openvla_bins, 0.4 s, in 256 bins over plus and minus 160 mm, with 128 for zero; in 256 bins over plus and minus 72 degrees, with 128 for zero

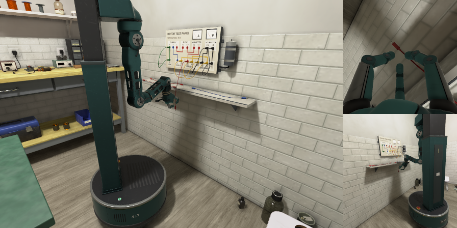R 19 -86 1410, 37 34 86, 31 -92 23, 27, tips 0 -22 153, 19 11 152, -19 11 153. Base. Camera 1133, 1 -93 -37

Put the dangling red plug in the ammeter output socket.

132 142 151 134 129 125 31 128 132 127 124 126 127 133 125 126 128 128 128
